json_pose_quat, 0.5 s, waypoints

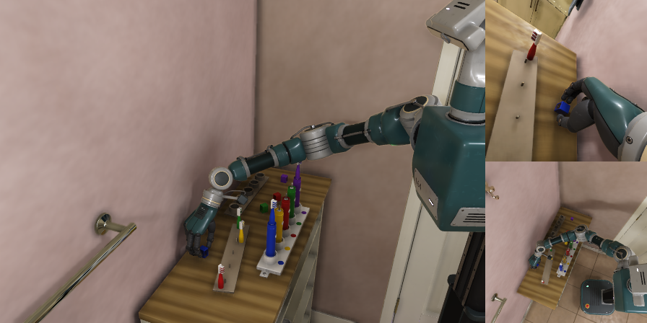R 630 -197 887, 0 0 -100, 59 81 0, 32, tips 15 24 124, 23 70 125, 7 71 125, -10 40 66, -22 39 59. Base. Camera 489 792 1703, 2 -89 -46, -100 -3 1
{"arm": {"position": [0.630, -0.197, 0.887], "rotation": [0.002, -0.310, -0.951, 0.000], "gripper": 0.032, "thumb": [0.015, 0.024, 0.124], "index": [0.023, 0.070, 0.125], "middle": [0.007, 0.071, 0.125], "ring": [-0.010, 0.040, 0.066], "little": [-0.022, 0.039, 0.059]}, "base": [0.000, 0.000, 0.000]}

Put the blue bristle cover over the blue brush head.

{"arm": {"gripper": 0.022, "thumb": [0.015, 0.028, 0.124], "index": [0.023, 0.064, 0.126], "middle": [0.006, 0.064, 0.126], "little": [-0.021, 0.039, 0.059]}}
